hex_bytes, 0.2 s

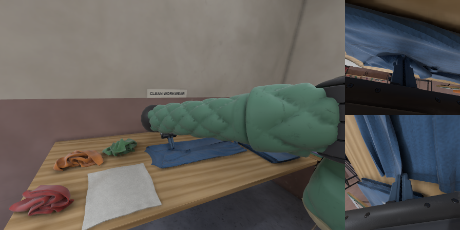R 522 501 1080, 24 82 -53, -33 58 75, 2. L 33 501 940, 29 71 -65, 91 -1 41, 3. Base. Camera 531, 2 28 96, 100 -7 0

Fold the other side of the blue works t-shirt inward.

7FE8107D67E781D7FCC7F8147FA7CC823804807BDA800800800
